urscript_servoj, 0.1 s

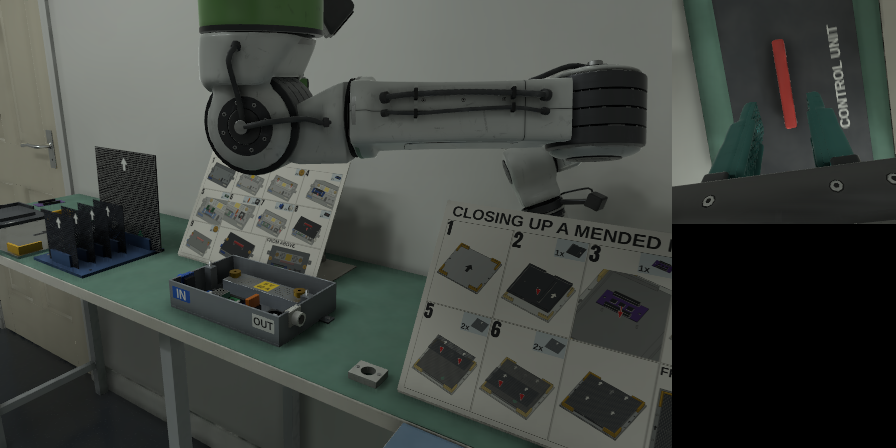R joints 41 94 -105 92 -111 84 113, 872 -49 107, 23 -38 -90, -85 -52 -1, 39. Torso joints 446. Base. Camera 128 -587 452, 44 85 -29, 89 -45 1
servoj([0.7184, 1.6444, -1.8253, 1.6014, -1.9410, 1.4730, 1.9692])
rq_move(148)
set_torso([0.446])
set_base([0.000, 0.000, 0.0000])

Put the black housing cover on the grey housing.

servoj([0.7200, 1.6359, -1.8316, 1.5877, -1.9485, 1.4625, 1.9593])
set_base([0.000, 0.000, 0.0001])
